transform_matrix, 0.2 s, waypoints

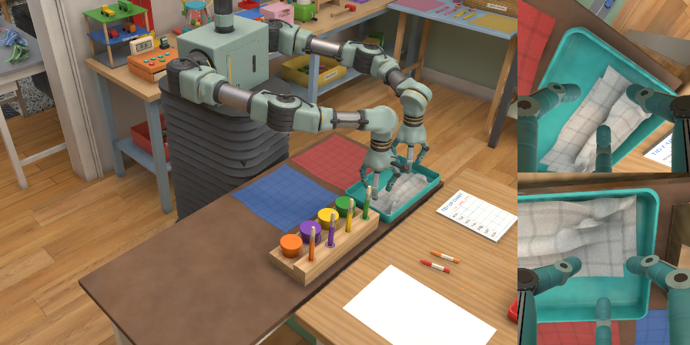R 635 -15 57, 7 -1 -100, -64 -77 -4, 56, tips 0 -36 147, 31 18 147, -31 18 147. L 647 171 57, 7 -1 -100, 54 84 3, 57, tips 0 36 147, 31 -18 146, -32 -18 147. Base. Camera 1139 -1188 1009, -52 62 -59, 77 63 -1
right matrix: 0.766 -0.639 0.071 0.635 -0.641 -0.768 -0.005 -0.015 0.058 -0.042 -0.997 0.057; gripper: 0.056; thumb: 0.000 -0.036 0.147; index: 0.031 0.018 0.147; middle: -0.031 0.018 0.147
left matrix: -0.836 0.543 0.072 0.647 0.544 0.839 -0.010 0.171 -0.066 0.031 -0.997 0.057; gripper: 0.057; thumb: 0.000 0.036 0.147; index: 0.031 -0.018 0.146; middle: -0.032 -0.018 0.147
base: 0.000 0.000 0.000

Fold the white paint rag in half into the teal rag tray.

right matrix: 0.800 -0.600 0.015 0.632 -0.600 -0.800 0.000 -0.013 0.013 -0.009 -1.000 0.038; gripper: 0.055
left matrix: -0.812 0.583 0.013 0.643 0.583 0.812 -0.002 0.171 -0.012 0.006 -1.000 0.037; gripper: 0.056
